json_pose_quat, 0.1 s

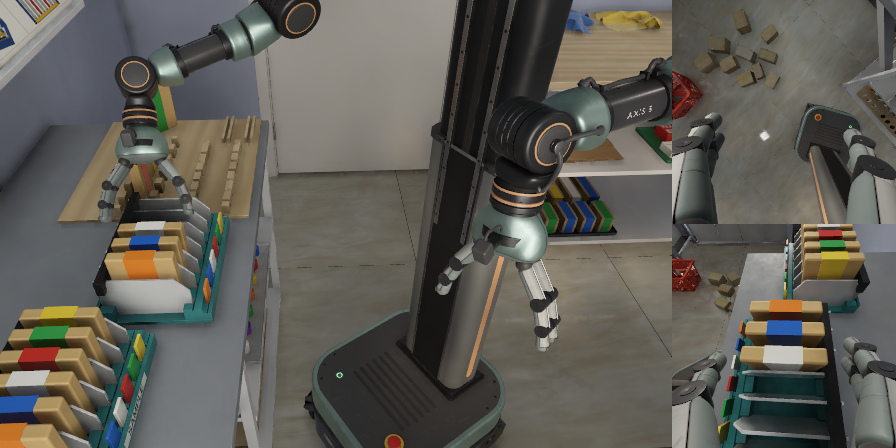R 489 -230 161, 31 59 -74, 89 -46 0, 126, tips 0 -72 145, 12 71 147, -12 71 147. L 203 309 222, 16 16 -98, 21 -97 -12, 126, tips 0 75 145, 12 -74 147, -12 -74 147. Base. Camera 621 559 741, -43 -63 -65, -82 57 0
{"right": {"position": [0.489, -0.230, 0.161], "rotation": [0.186, -0.798, -0.485, -0.306], "gripper": 0.126, "thumb": [0.000, -0.072, 0.145], "index": [0.012, 0.071, 0.147], "middle": [-0.012, 0.071, 0.147]}, "left": {"position": [0.203, 0.309, 0.222], "rotation": [0.070, -0.989, -0.101, -0.087], "gripper": 0.126, "thumb": [0.000, 0.075, 0.145], "index": [0.012, -0.074, 0.147], "middle": [-0.012, -0.074, 0.147]}, "base": [0.000, 0.000, 0.000]}

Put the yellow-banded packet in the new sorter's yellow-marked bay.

{"right": {"position": [0.479, -0.267, 0.171], "rotation": [0.213, -0.721, -0.607, -0.259], "gripper": 0.104, "thumb": [0.000, -0.060, 0.146], "index": [0.012, 0.059, 0.147], "middle": [-0.012, 0.059, 0.147]}, "left": {"position": [0.204, 0.308, 0.222]}}
